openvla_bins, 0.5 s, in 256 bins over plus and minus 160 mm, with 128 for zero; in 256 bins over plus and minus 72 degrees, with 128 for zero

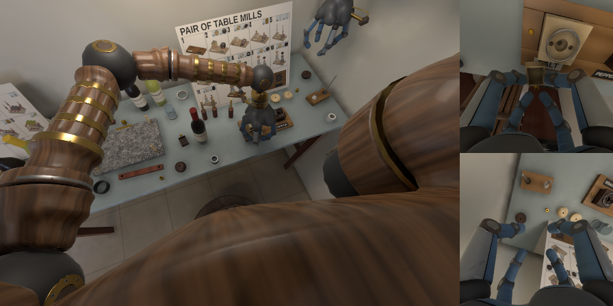R 399 -483 760, 0 38 92, -100 -6 3, 70, tips 0 -45 179, 45 0 179, 0 45 178, -44 0 179. L 128 -69 776, 9 62 78, 26 -77 58, 37, tips 0 34 178, 34 -3 177, 0 -23 173, -22 0 173. Base. Camera 1616, 0 -38 -92

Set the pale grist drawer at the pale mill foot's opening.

128 128 128 128 128 128 91 128 128 128 128 128 128 128 128 128 128 128 128 133 128 132 127 141 141 29 128 128 128 128 128 128 128 128 128 128 128 128 128 128 128
